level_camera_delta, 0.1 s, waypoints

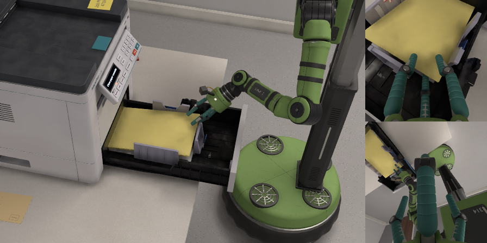R 167 957 1629, 0 100 0, 20 0 98, 102. L 97 1368 1361, -73 65 -23, -57 -38 73, 44. Camera 2195, 3 71 70, 100 -4 0

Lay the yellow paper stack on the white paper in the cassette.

R500500500 L514505504501500496499
